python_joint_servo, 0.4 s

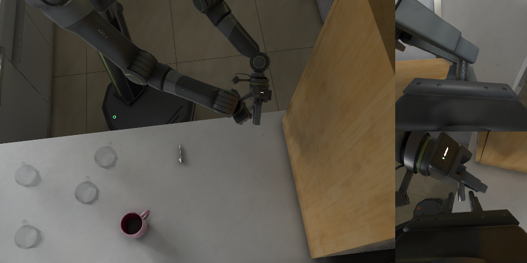R joints 36 -8 58 21 -79 -53, 609 -1 145, 13 47 -88, 90 -42 -10, 36. L joints 32 -4 43 59 -44 16, 659 0 114, 48 -70 -53, -38 37 -84, 17. Torso joints 891. Camera 868 -528 1359, -26 27 -93, 78 62 -4
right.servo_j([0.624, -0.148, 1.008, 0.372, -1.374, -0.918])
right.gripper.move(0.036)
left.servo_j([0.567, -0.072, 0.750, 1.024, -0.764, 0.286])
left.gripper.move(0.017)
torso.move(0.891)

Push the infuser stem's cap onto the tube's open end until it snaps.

right.servo_j([0.571, -0.119, 1.144, 0.345, -1.502, -1.003])
right.gripper.move(0.046)
left.servo_j([0.564, -0.072, 0.753, 1.035, -0.767, 0.308])
left.gripper.move(0.000)
